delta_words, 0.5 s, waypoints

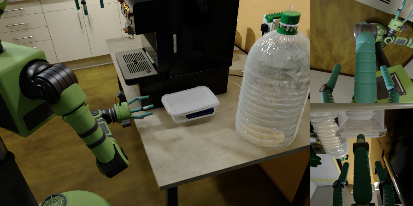R -63 666 920, 96 -5 28, -22 50 84, 70. L -286 304 1098, 0 100 0, 88 0 -48, 102. Camera 754, -4 58 81, 100 6 0

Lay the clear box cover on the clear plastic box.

R left 10 up 6 near 4 tipaway 0 L right 0
